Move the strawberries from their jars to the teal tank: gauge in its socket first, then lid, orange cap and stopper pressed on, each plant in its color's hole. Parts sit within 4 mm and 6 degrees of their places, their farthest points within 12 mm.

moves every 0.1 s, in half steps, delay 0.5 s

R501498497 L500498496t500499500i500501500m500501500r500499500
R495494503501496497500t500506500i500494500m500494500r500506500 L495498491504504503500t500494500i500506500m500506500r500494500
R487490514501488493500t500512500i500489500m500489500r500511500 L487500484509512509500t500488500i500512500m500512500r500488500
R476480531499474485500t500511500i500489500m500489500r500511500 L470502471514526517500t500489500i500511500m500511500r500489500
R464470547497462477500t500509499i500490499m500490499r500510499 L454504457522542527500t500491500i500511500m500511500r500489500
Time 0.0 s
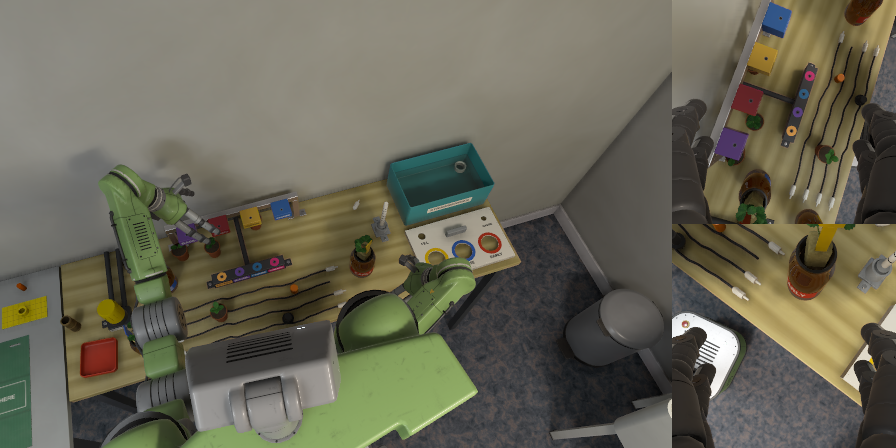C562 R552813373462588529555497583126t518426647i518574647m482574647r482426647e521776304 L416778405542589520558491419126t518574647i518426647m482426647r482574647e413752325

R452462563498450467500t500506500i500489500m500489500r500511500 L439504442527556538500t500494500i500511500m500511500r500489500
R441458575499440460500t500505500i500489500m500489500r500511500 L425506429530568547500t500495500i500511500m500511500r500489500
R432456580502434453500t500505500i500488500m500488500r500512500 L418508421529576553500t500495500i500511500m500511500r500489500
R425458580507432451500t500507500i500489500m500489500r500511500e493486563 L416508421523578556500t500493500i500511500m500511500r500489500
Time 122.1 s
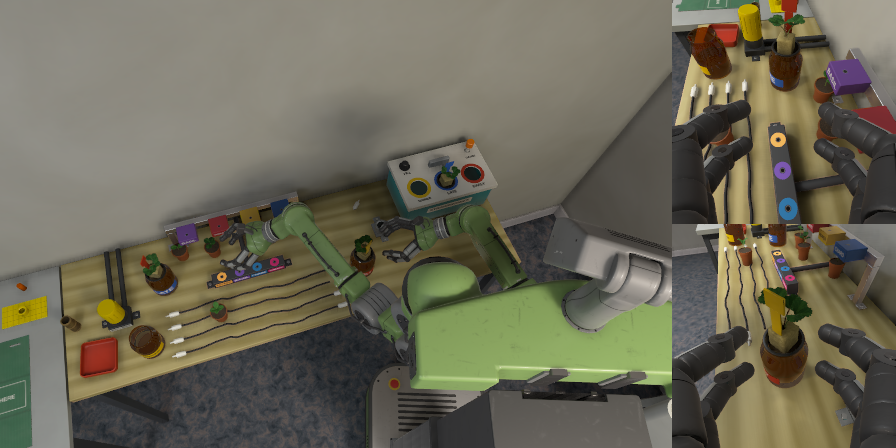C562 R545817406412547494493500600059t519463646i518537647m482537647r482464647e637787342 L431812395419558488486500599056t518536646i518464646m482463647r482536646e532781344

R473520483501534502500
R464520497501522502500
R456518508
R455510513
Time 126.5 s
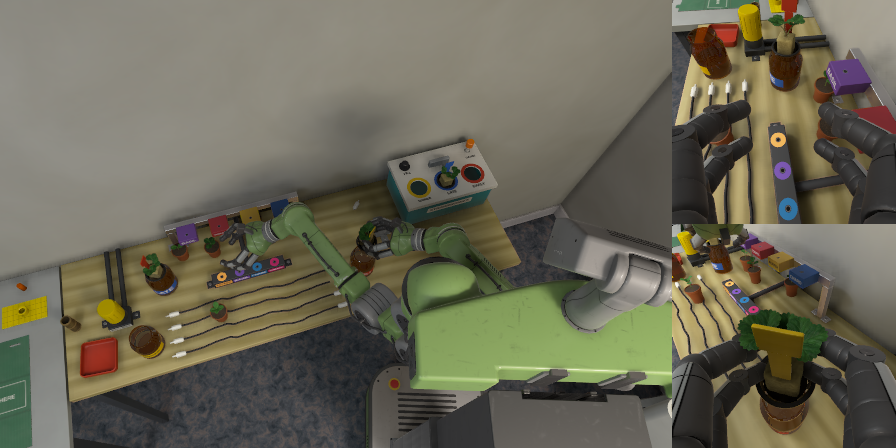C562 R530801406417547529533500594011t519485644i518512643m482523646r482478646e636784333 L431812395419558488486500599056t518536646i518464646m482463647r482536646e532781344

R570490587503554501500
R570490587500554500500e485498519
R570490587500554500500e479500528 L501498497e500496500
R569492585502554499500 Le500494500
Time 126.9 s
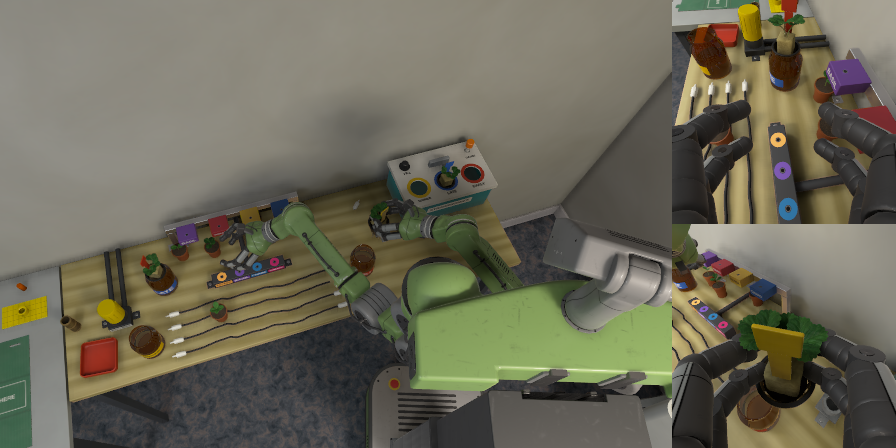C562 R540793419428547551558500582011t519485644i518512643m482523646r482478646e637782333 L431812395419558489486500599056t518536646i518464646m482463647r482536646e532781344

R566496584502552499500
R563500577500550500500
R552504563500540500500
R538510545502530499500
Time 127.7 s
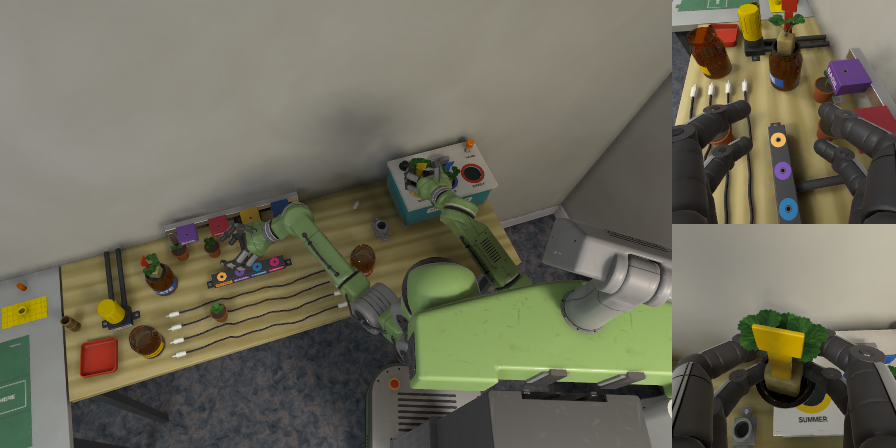C562 R568791454477547585597501526011t519485644i518512643m482523646r482478646e630780342 L431812395419558489486500599056t518536646i518464646m482463647r482536646e532781344

hold
hold
R501504497
R501510497
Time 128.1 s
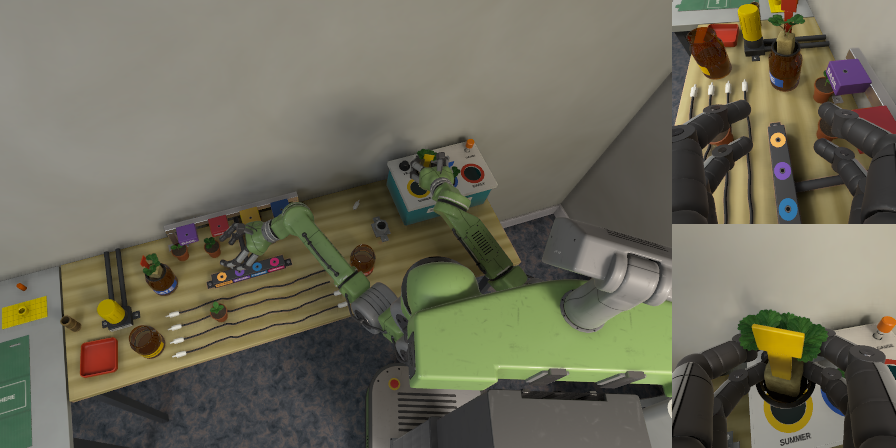C562 R574793461490547588599500511011t519485644i518512643m482523646r482478646e628779347 L431812395419558489486500599056t518536646i518464646m482463647r482536646e532781344

R503524496
R503540496
R503556496499500498500
R504562498
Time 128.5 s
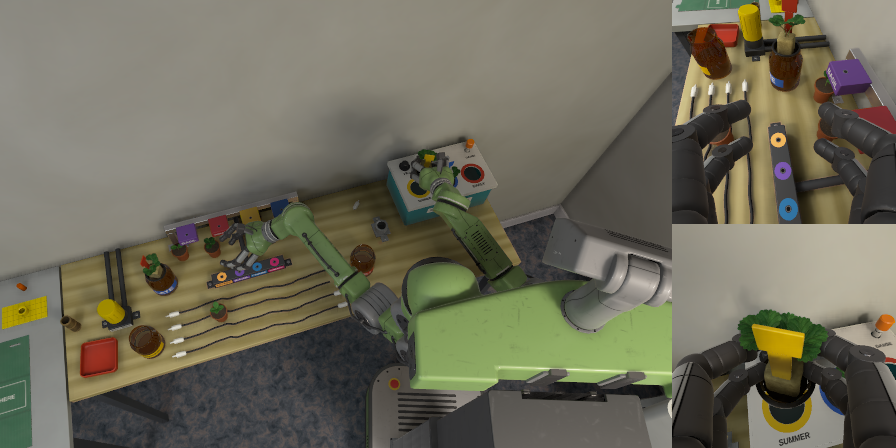C562 R574793461491547588599500510011t519485644i518512643m482523646r482478646e627779347 L431812395419558489486500599056t518536646i518464646m482463647r482536646e532781344

R504564498
R504562498
R501554497
R501542497
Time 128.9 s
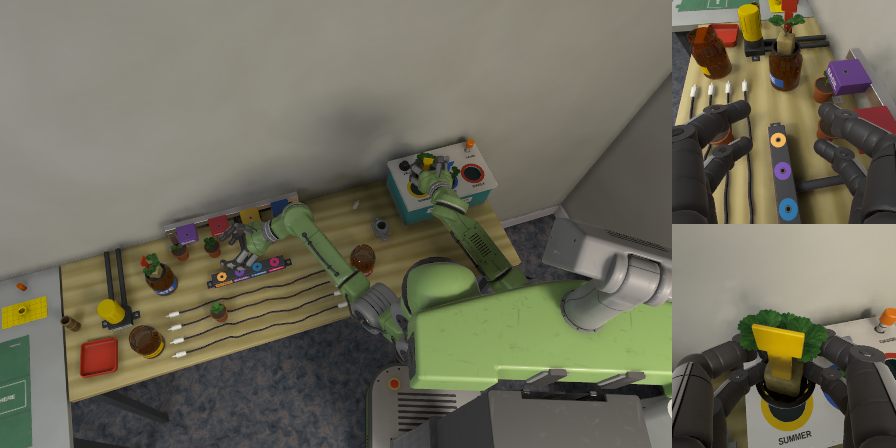C562 R574800461491547588599500510011t519485644i518512643m482523646r482478646e628781346 L431812395419558489486500599056t518536646i518464646m482463647r482536646e532781344

R501526497
R503514496
hold
hold
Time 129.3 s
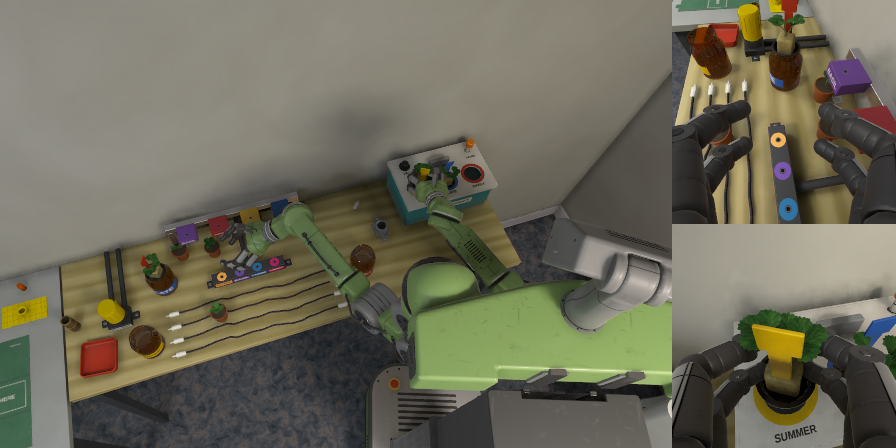C562 R574814461491547588599499510011t519485644i518512643m482523646r482478646e628784346 L431812395419558489486500599056t518536646i518464646m482463647r482536646e532781344

R502498499
hold
L501498497
Rt500496501i500505501m500493498r500506498 L491498496499502503500
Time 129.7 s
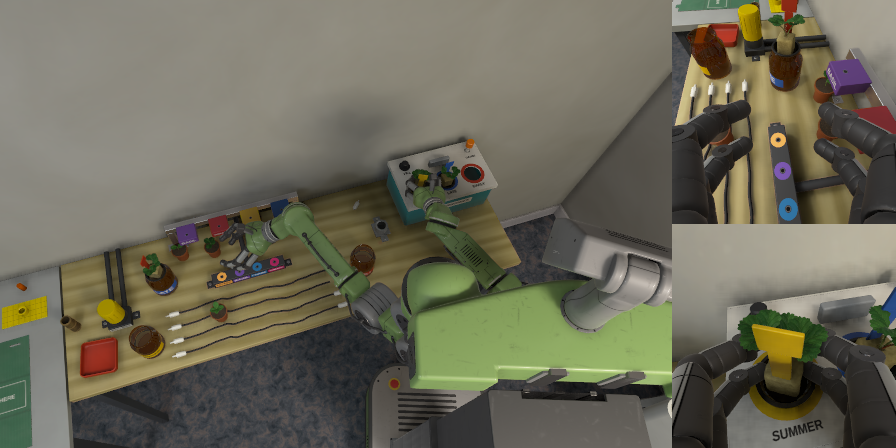C562 R574819461491547588599499510011t519485644i518512643m482523646r482478646e628785346 L431812395419558489486500599056t518536646i518464646m482463647r482536646e532781344

Rt500487502i500515503m500504500r500495500 L479500491499504503500
Rt500482503i500522504m500511501r500488501 L459504488500508504500
Rt500485502m500512501r500487501 L441508484500510504500
Ri500511501 L422510479501514506500
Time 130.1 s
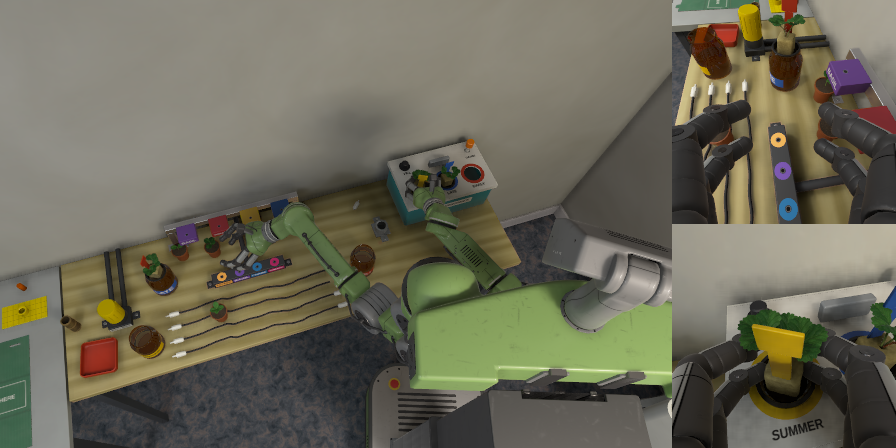C562 R574819461491547588599499511011t519485644i518512643m482523646r482478646e628785346 L431812395419558489486500599056t518536646i518464646m482463647r482536646e532781344

Rm500503500r500496500 L410510476500516509500
L404512475500516509500
R503498496 L407510476500516509500
R504498491 L417508477500516509500
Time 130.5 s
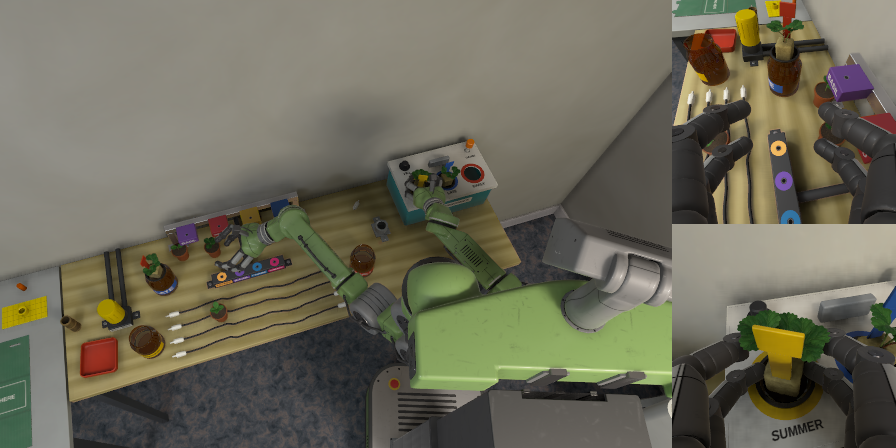C562 R574819461491547588599500511036t519473646i518524646m482527646r482474646e628785346 L426813394418556491489500599056t518536646i518464646m482463647r482536646e531781343

R505496484 L430506481500514509500
R506496469 L451504486501510506500
R507494458 L471502488502506504500
R512484446 L486500492
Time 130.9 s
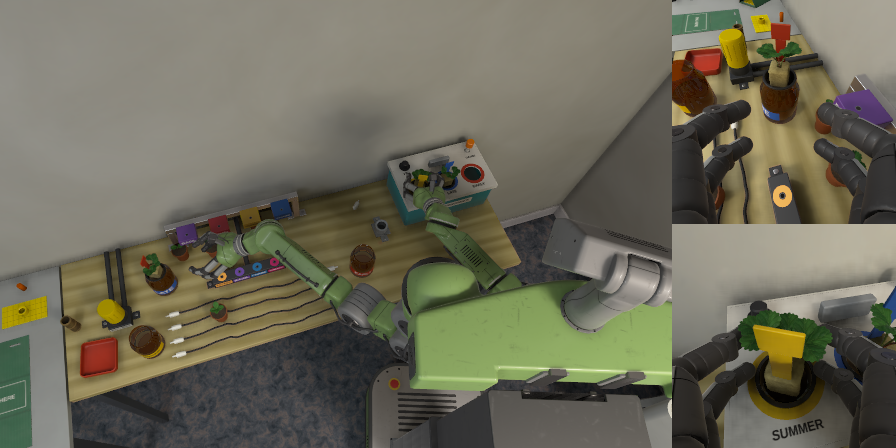C562 R574819461491547588599499511054t519465647i518535647m482535647r482465647e628785346 L405816390414552500500500600056t518536646i518464646m482463647r482536646e520781344

R519470442
R535462447498504501500
R551458461496506502500
R573460476496508502500
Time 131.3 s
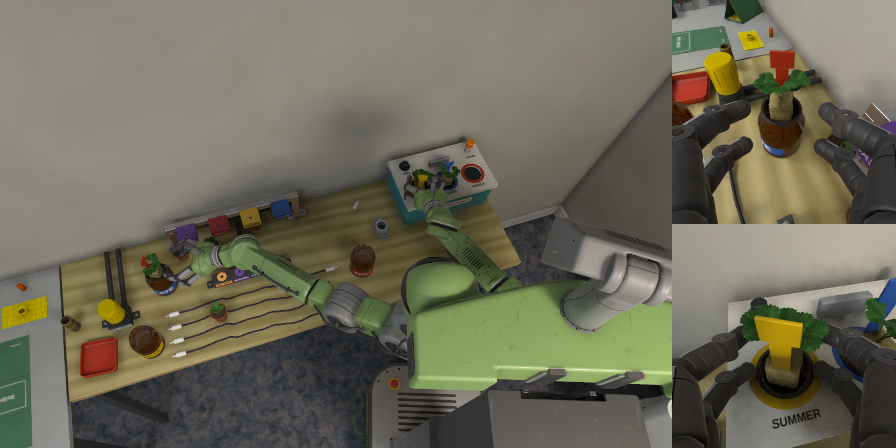C562 R575819458491547588599500511054t519465647i518535647m482535647r482465647e630786343 L392817387412548507508500600056t518536646i518464646m482463647r482536646e514780344

R593464490496510500500
R605468500496512500500
R611472503496512500500
R612474505494512501500
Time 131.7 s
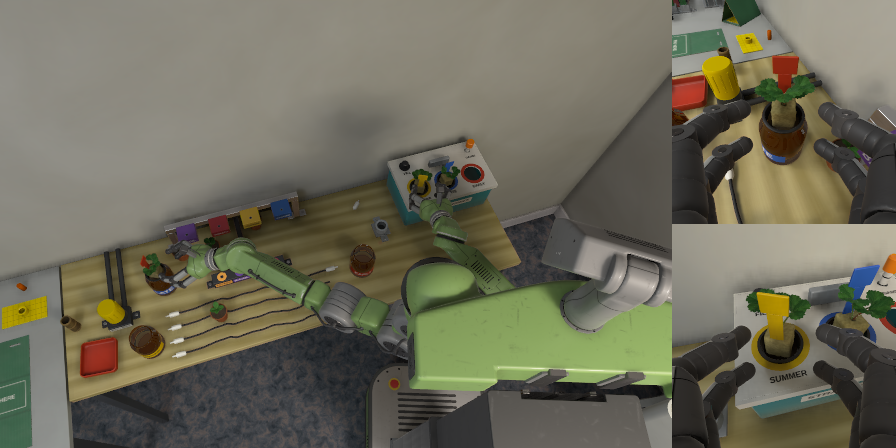C562 R578814447491548588600500510054t519465647i518535647m482535647r482465647e636787335 L390818386412547508509500600056t518536646i518464646m482463647r482536646e512779343

R613476507494512501500
R613476507496512500500
R612478505496512500500
R612476505494514501500
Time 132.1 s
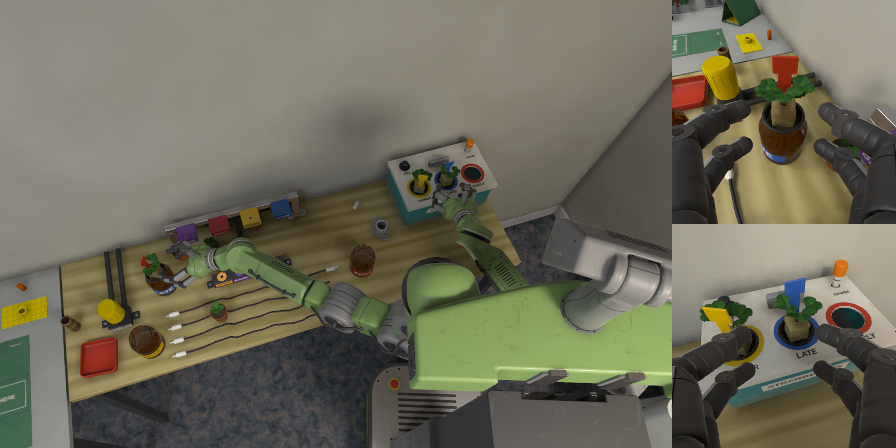C562 R599805444497551586600501503054t519465647i518535647m482535647r482465647e645786326 L390818387412547508509500600056t518536646i518464646m482463647r482536646e512779344

R612478505494514501500
R612478505496512500500
R612476505496512500500
R614476504493512499500
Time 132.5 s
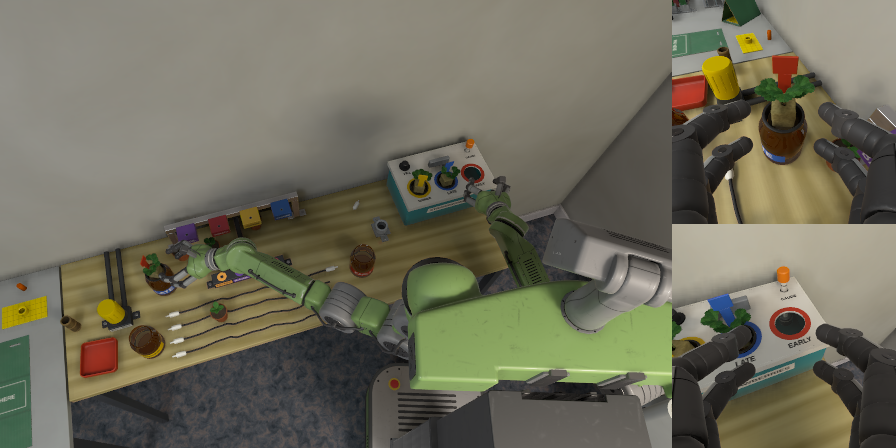C562 R623801446503554584600502495054t519465647i518535647m482535647r482465647e648785323 L390818386412547508509500600056t518536646i518464646m482463647r482536646e512779344

R614478504493512499500
R614480504496512500500
R609478504496512500500
R598480501496512500500
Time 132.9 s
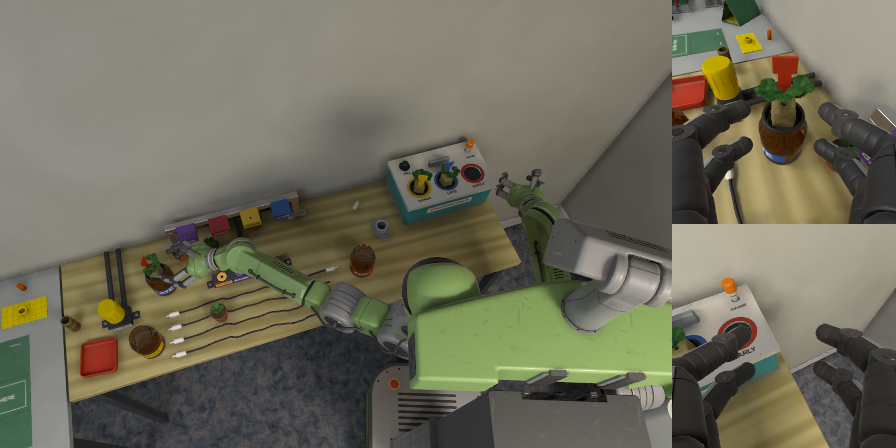C562 R643797447509557581599503487054t519465647i518535647m482535647r482465647e649783323 L390818386412547508509500600056t518536646i518464646m482463647r482536646e512779344

R584482500496510500500
R562488501496506500500
R541492500497504499500
R521494497
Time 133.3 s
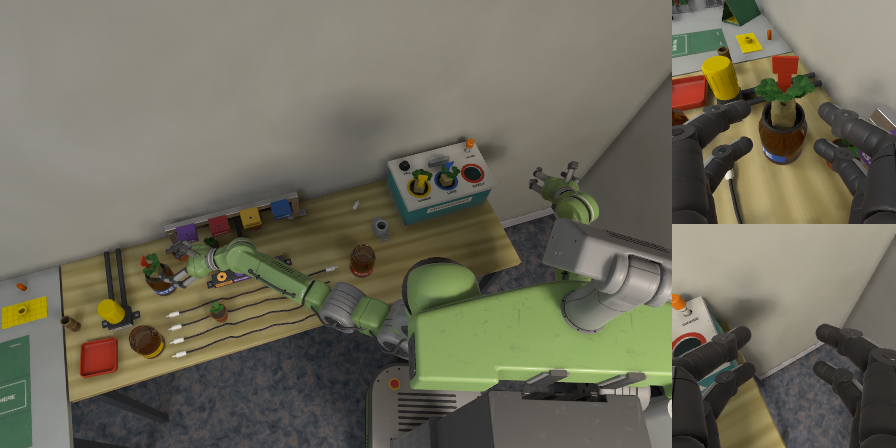C562 R667792448515561578598502479054t519465647i518535647m482535647r482465647e650781327 L390818386412547508509500600056t518536646i518464646m482463647r482536646e512779344

R507498496500502500500
hold
hold
hold
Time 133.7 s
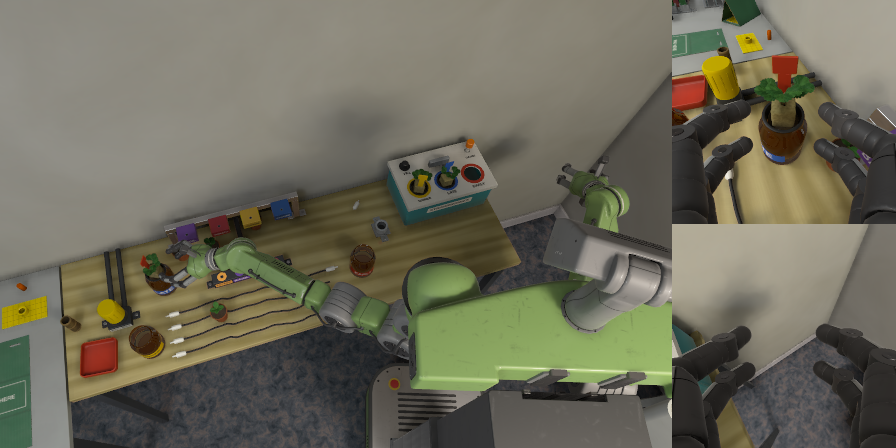C562 R684789448519564575596502473054t519465647i518535647m482535647r482465647e653778333 L391818387412547508509500600056t518536646i518464646m482463647r482536646e512779344

hold
R502500499 L504496498
L504496500
hold
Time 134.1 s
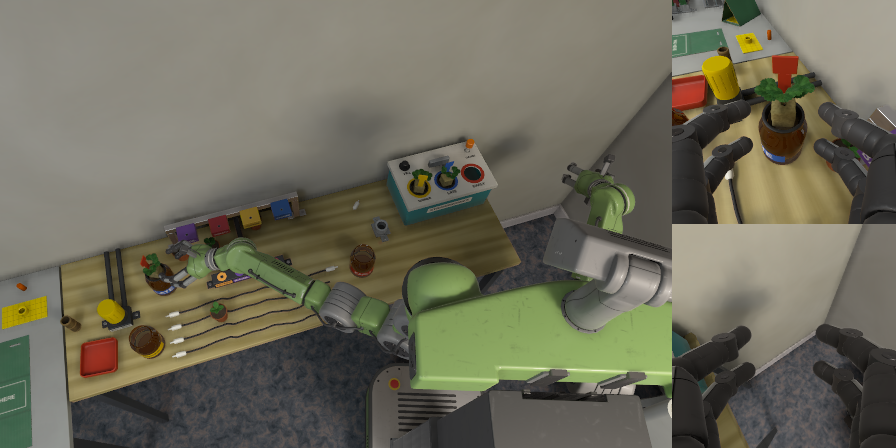C562 R687789448520564574596502472054t519465647i518535647m482535647r482465647e654778333 L390818386412547508509500600056t518536646i518464646m482463647r482536646e512779344

L502498499
hold
hold
L495504498500502500500
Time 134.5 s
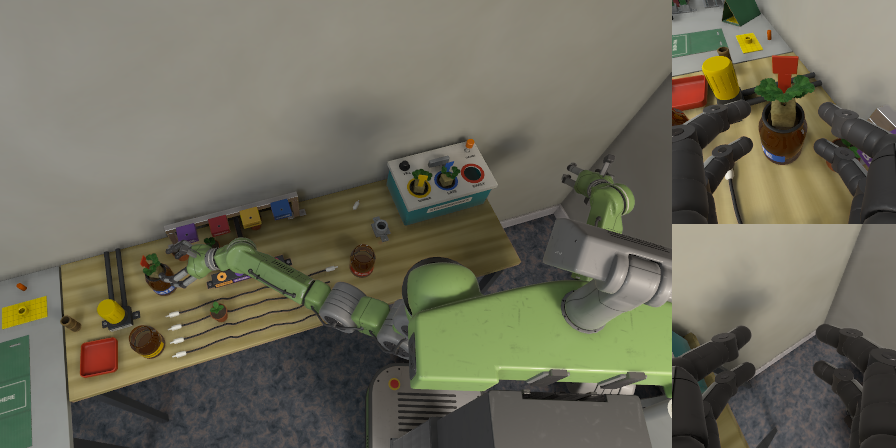C562 R687789448520564574596502472054t519465647i518535647m482535647r482465647e654778333 L391818386412547508509500600056t518536646i518464646m482463647r482536646e512779344

L486514499
L474522498
L463526499500502500500
L457522501
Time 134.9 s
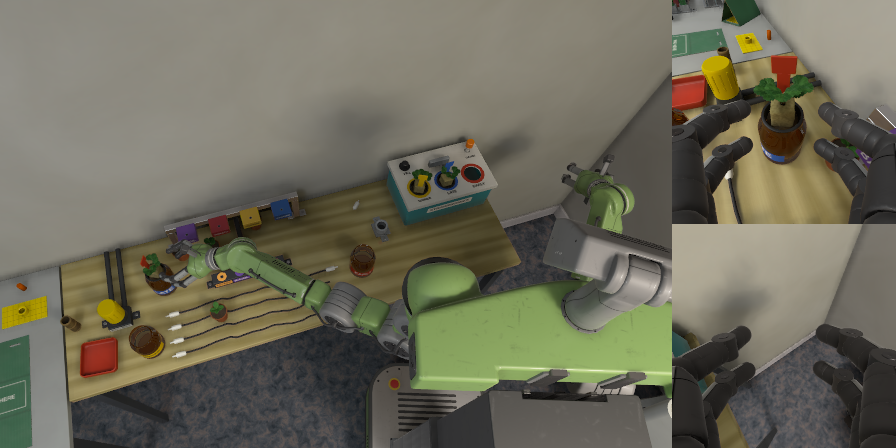C562 R687789448520564574596502472054t519465647i518535647m482535647r482465647e654778333 L391818387412547508509500600056t518536646i518464646m482463647r482536646e512779344

L455514502
L458506502
L462500502
L473498501
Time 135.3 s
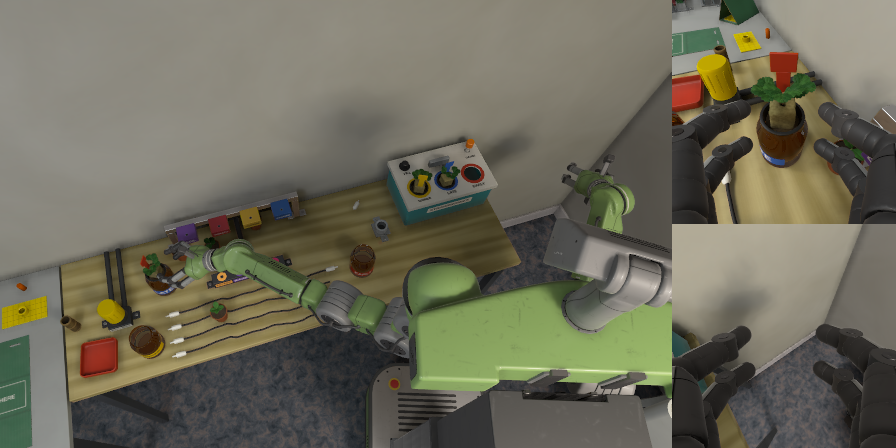C562 R687789448520564574596502472054t519465647i518535647m482535647r482465647e654778333 L388821387412547509510500600056t518536646i518464646m482463647r482536646e509779345

L484498500
L495498498
L499496498
hold
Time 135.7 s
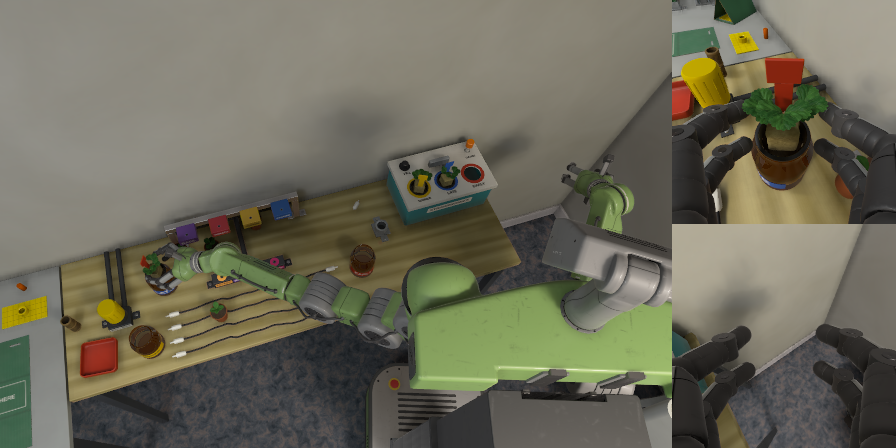C562 R687789448520564574596502472054t519465647i518535647m482535647r482465647e654778333 L378825388412547509511500599056t518536646i518464646m482463647r482536646e499774348

hold
L504500498t500497500i500503500m500503500r500497500
Lt500492500i500508500m500508500r500492500
Lt500488500i500512500m500512500r500488500
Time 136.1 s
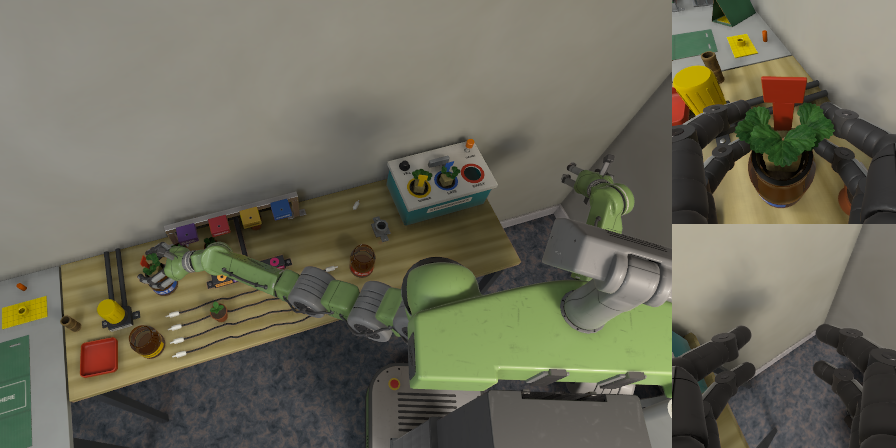C562 R687789448520564574596502472054t519465647i518535647m482535647r482465647e654778333 L373825388412547509511500599056t518536646i518464646m482463647r482536646e494770350

Lt500488500i500512500m500512500r500488500
Lt500493500i500507500
Lt500496499i500506499m500506499r500494499
Lt500498500i500502500m500502500r500499500
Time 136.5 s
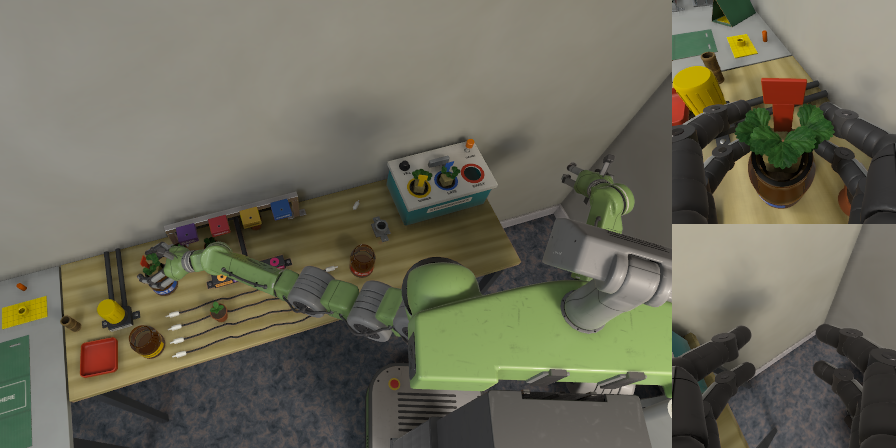C562 R687789448520564574596502472054t519465647i518535647m482535647r482465647e654778333 L373825388412547509511500599056t518536646i518464646m482464647r482536646e494770350

L501498497t500499500m500502500r500498500
Lt500496499i500505498m500508498r500493498
Lt500493498i500511497m500513496r500488497
Lt500493497i500512496m500514495r500487495
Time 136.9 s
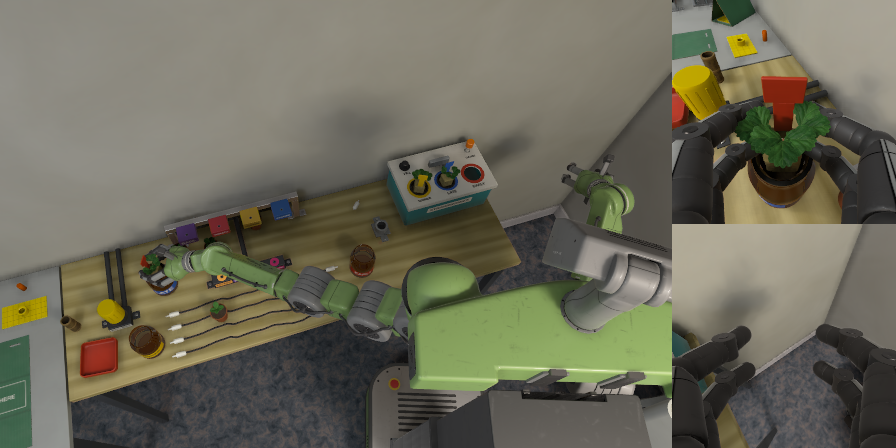C562 R687789448520564574596502472054t519465647i518535647m482535647r482465647e654778333 L373825388412547509511500599029t518522646i518477646m482477647r482523646e494770350

L504496498i500508498r500487496
L504492498
L504486498t500499500i500503499
R504500498 L504468498
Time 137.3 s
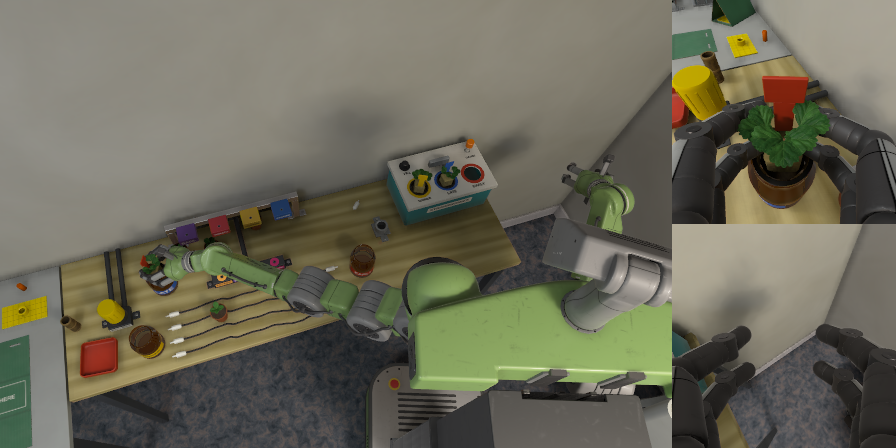C562 R687789448520564574596502472054t519465647i518535647m482535647r482465647e654778333 L373825388412547509511500599021t518519646i518481645m482478647r482522646e493770350

L502446499
L502424499
L504408498
L513402502501502502500
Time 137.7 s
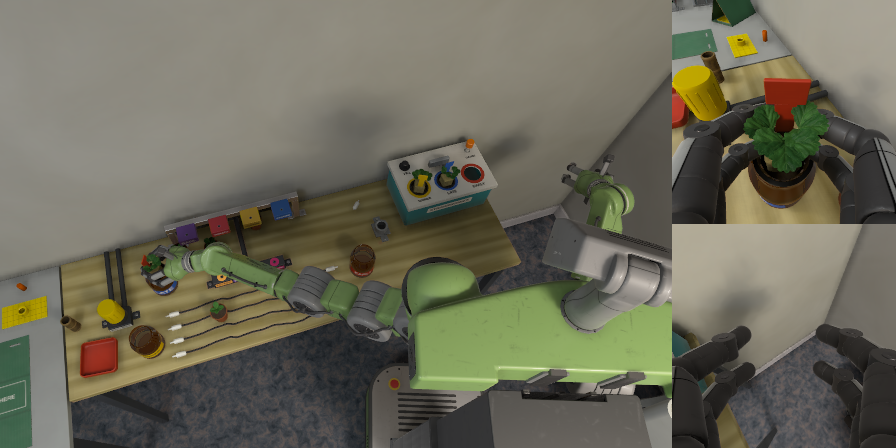C562 R687789448520564574596502472054t519465647i518535647m482535647r482465647e654778333 L373825388412548509511500599008t518513643i518489643m482479646r482522646e494770350

L524410510
L544428522500506500500
L563444532498508501500
L583464544498510501500
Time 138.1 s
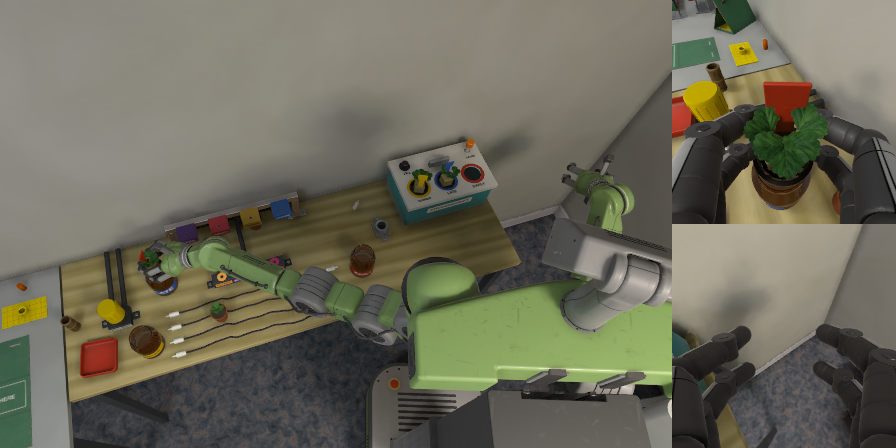C562 R687789448521564574596502472054t519465647i518535647m482535647r482465647e654778333 L373813388412547509511500599008t518513644i518489643m482479646r482522646e497767349

L597476552500510500500
L602484554500512500500
L602484554500512500500
L600484555500512500500
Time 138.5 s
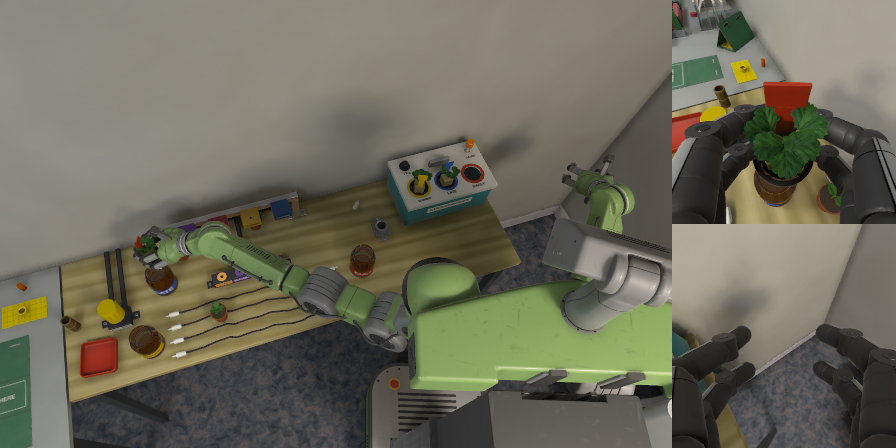C562 R687789448521564574596502472054t519465647i518535647m482535647r482465647e654778333 L378797391412547512513500599008t518513644i518489643m482479646r482522646e501766348

L601486556500512500500
L603486555500512500500
L603486555500512500500
L602486554500512500500
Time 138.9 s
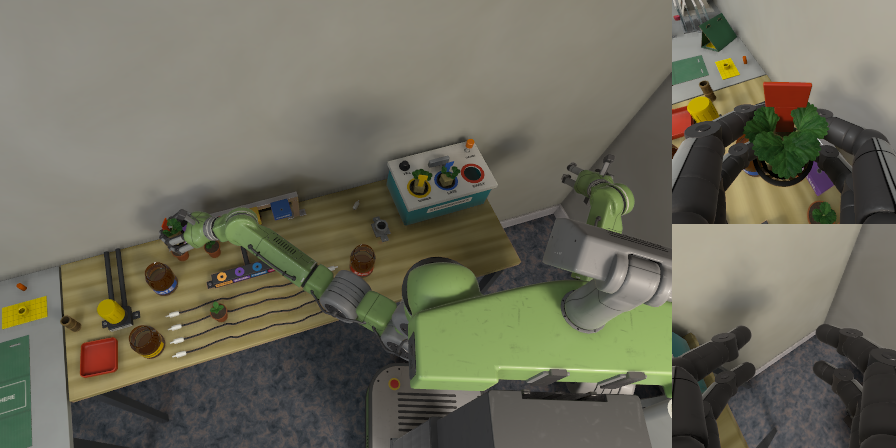C562 R687789448521564574596502472054t519465647i518535647m482535647r482465647e654778333 L397792401414547518521500598008t518513644i518489643m482479646r482522646e515769346

L604486553500512500500
L604484553500512500500
L604484553502512499500
L604486553502512499500
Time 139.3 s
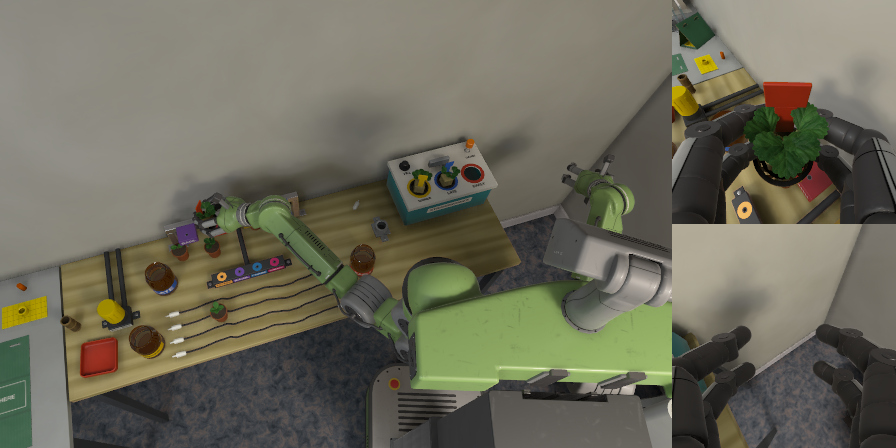C562 R687789448521564574596502472054t519465647i518535647m482535647r482465647e654778333 L418788413416547526529501596008t518513644i518490643m482479646r482522646e527772345

L603486551500514500500
L605484550500514500500
L605484547500512500500
L605484546500512500500
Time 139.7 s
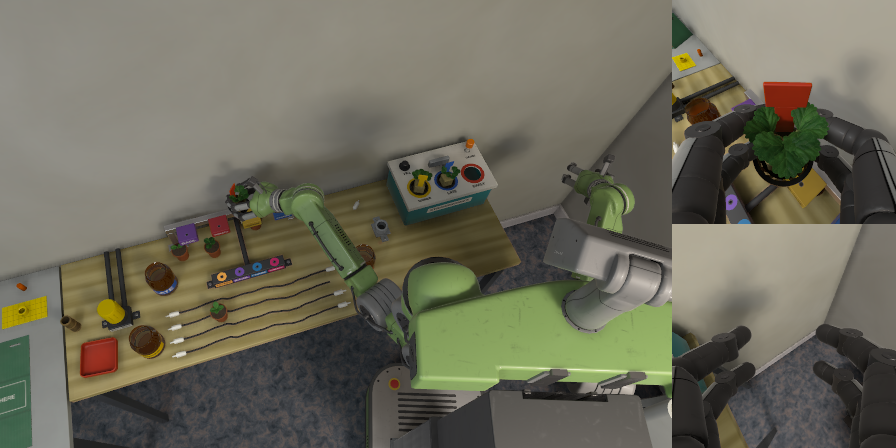C562 R687789448521564574596502472054t519465647i518535647m482535647r482465647e654778333 L440785425418547533538501593008t518513644i518490643m482479646r482522646e535773343

L606482545500512500500
L607482542500514500500
L608482539500514500500
L608482535502514499500
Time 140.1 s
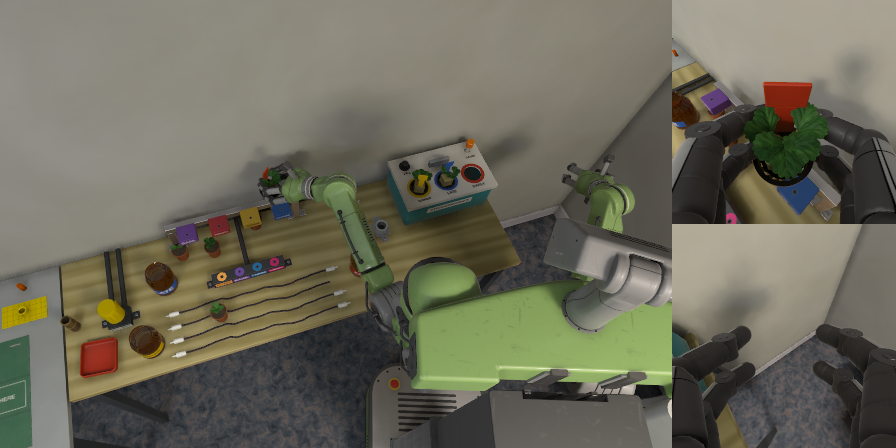C562 R687789448521564574596502472054t519465647i518535647m482535647r482465647e654778333 L465782437422547541547501588008t518513644i518490643m482479646r482522646e543773343

L609482534502512499500
L610480531500512500500
Re501502502 L609480529500514500500e525482516
L610480527499514498500
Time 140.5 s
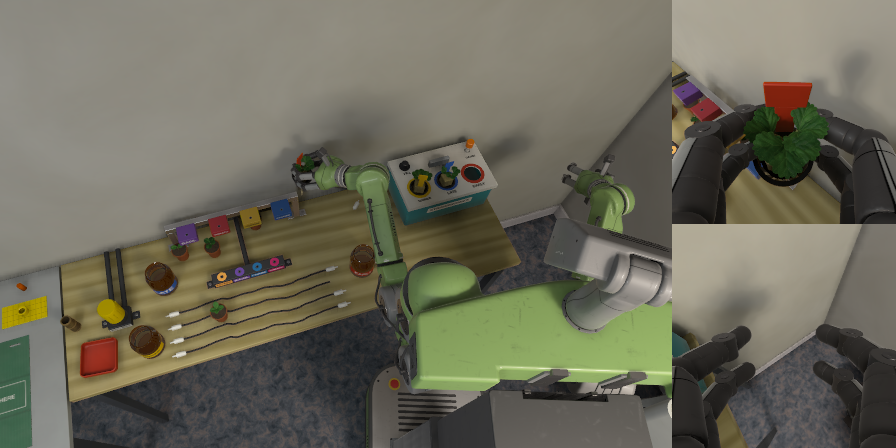C562 R687789448521564574596502472054t519465647i518535647m482535647r482465647e654778333 L488778447426547548555501584008t518513644i518490643m482479646r482522646e548772344

L602480524499512498500
L564486513500508500500
L523494504
hold
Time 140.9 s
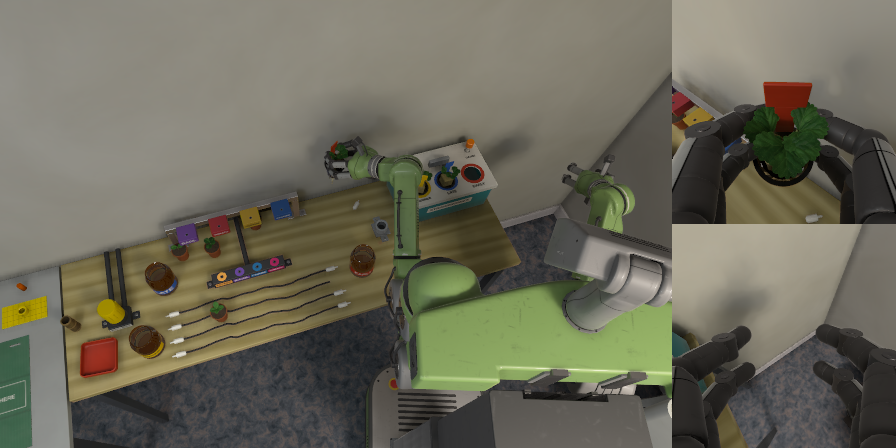C562 R687789448521564574596502472054t519465647i518535647m482535647r482465647e654778333 L508775453430547554561501579008t518513644i518490643m482479646r482522646e551771346

L496498497
hold
hold
L499500498
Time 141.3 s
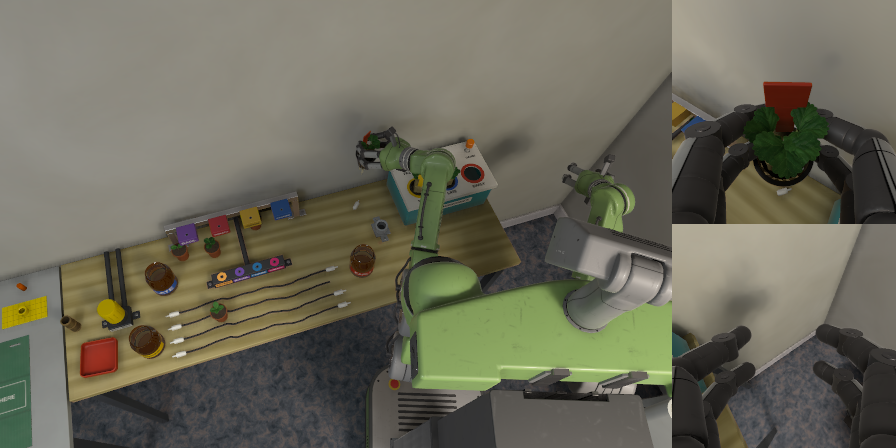C562 R687789448520564574596502472054t519465647i518535647m482535647r482465647e654778333 L528772459434547559567501574007t518513644i518490643m482479646r482522646e556767350

L496500497
hold
L498498496
hold
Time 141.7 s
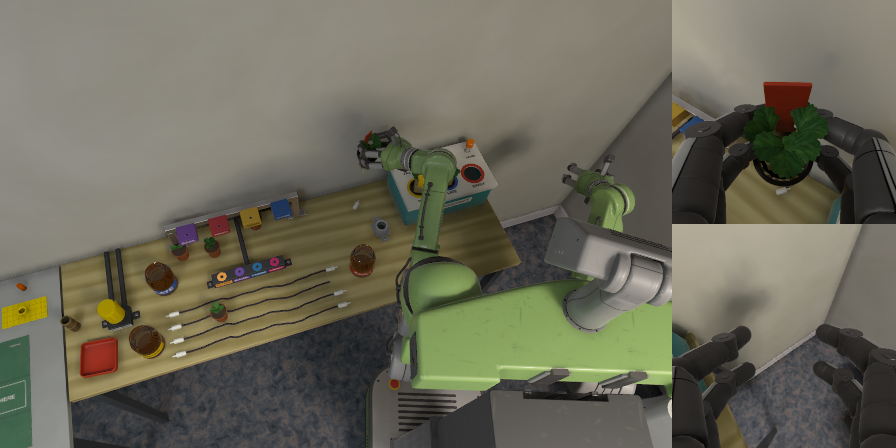C562 R687789448520564574596502472054t519465647i518535647m482535647r482465647e654778333 L528772459435547559568501574007t518513644i518490643m482479646r482522646e556767350

hold
L545490507500506500500
L590482519500510500500
L613476523500512500500
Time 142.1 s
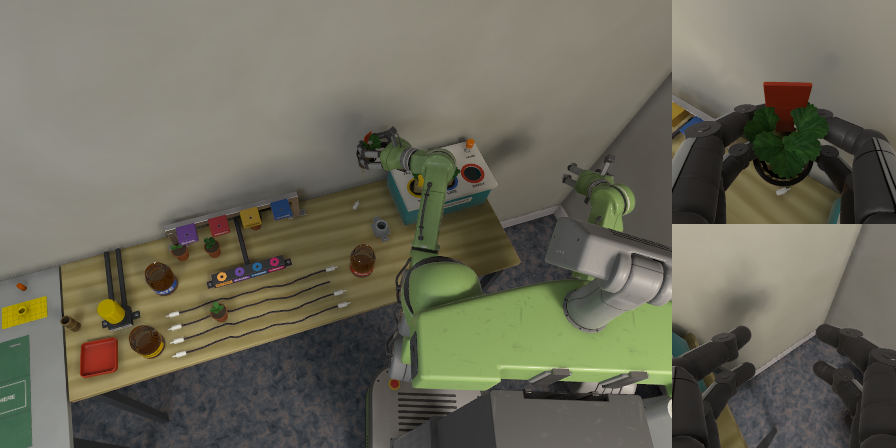C562 R687789448520564574596502472054t519465647i518535647m482535647r482465647e654778333 L528772459435547559568501574007t518513644i518490643m482479646r482522646e556768349

L614478522500514500500
L614480522500514500500
L612484521501514497500
L609486520501514497500
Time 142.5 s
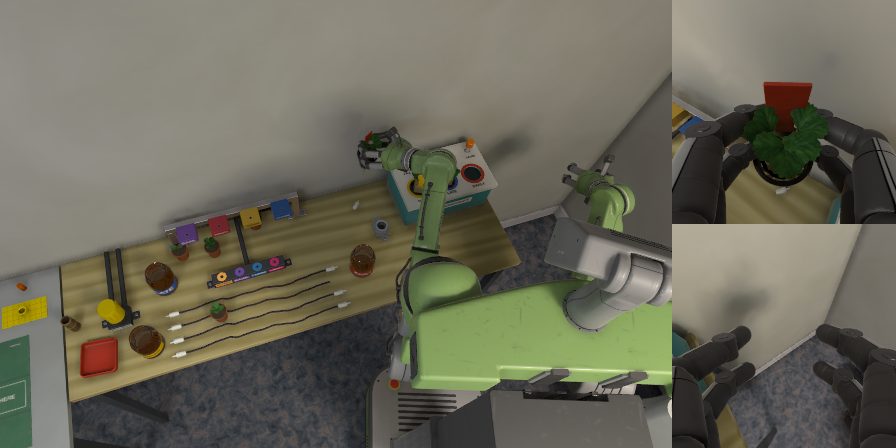C562 R687789448520564574596502472054t519465647i518535647m482535647r482465647e654778333 L531771459436547560569501573007t518513644i518490643m482479646r482522646e557767350

L611492519500516500500
L611500519500516500500
L610508518500516500500
L607520517499516498500
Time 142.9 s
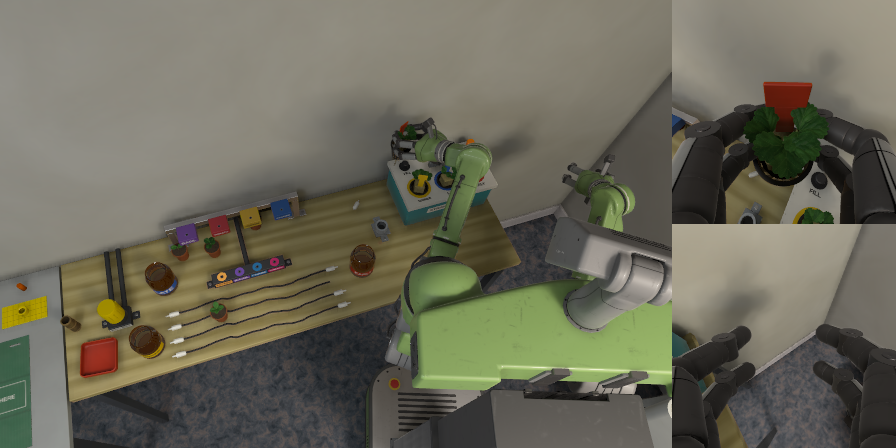C562 R687789448520564574596502472054t519465647i518535647m482535647r482465647e654778333 L555767465441547566575501566007t518513644i518490643m482479646r482522646e565763356

L604534516501516497500
L596550514502514499500
L588564511500514500500
L577574508500514500500
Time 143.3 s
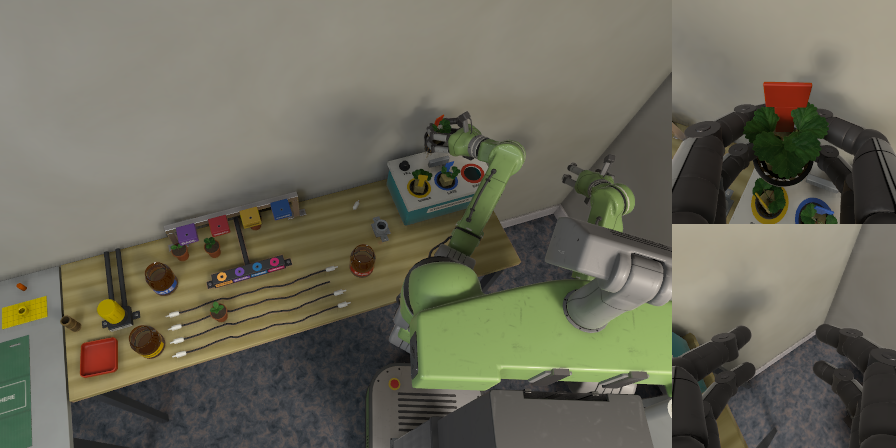C562 R687789448520564574596502472054t519465647i518535647m482535647r482465647e654778333 L582766470449547572582501557007t518513644i518490643m482479646r482522646e577759362

L566580505501514497500
L551574502501512497500
L534560500
L518542499500504500500
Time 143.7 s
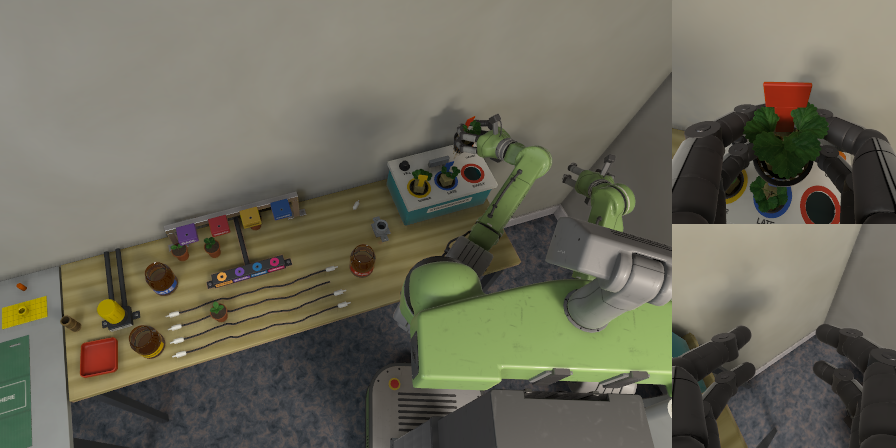C562 R688789448520564574596502472054t519465647i518535647m482535647r482465647e654778333 L604774473456547577587501549007t518513644i518490643m482479646r482522646e586758365

L504524500
L499510498499502498500
hold
hold
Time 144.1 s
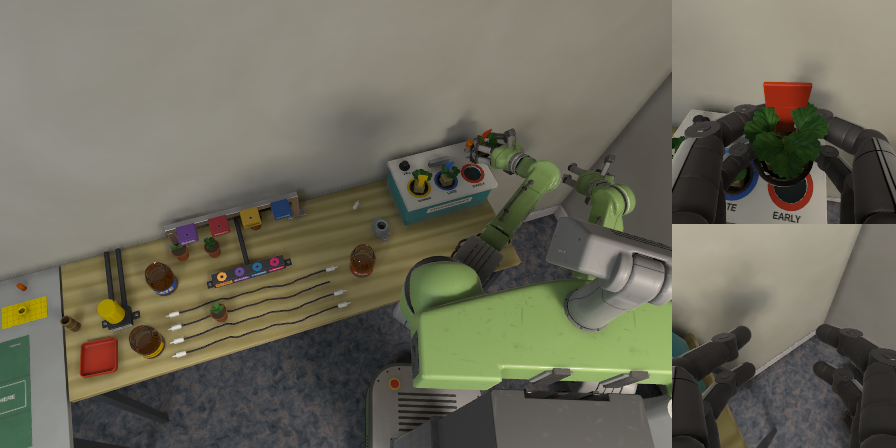C562 R688789448520564574596502472054t519465647i518535647m482535647r482465647e654778333 L618790475463547580591501542007t518513644i518490643m482479646r482522646e591761367

hold
L496498497
L496500497
L496504500
